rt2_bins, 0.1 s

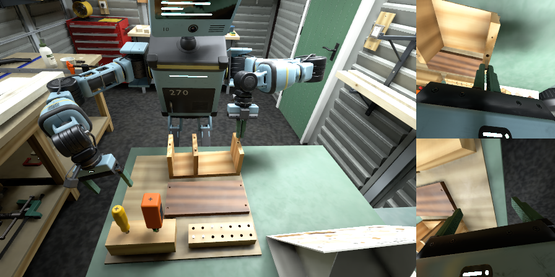R 610 -254 906, 0 27 -96, 1 -96 -27, 110. L 430 205 983, 28 -1 -96, 1 100 -1, 6. Base. Camera 1045 13 1461, -78 8 -63, 7 100 4

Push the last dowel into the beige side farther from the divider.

0 128 128 128 128 128 128 0 128 128 127 128 128 128 255 128 128 128
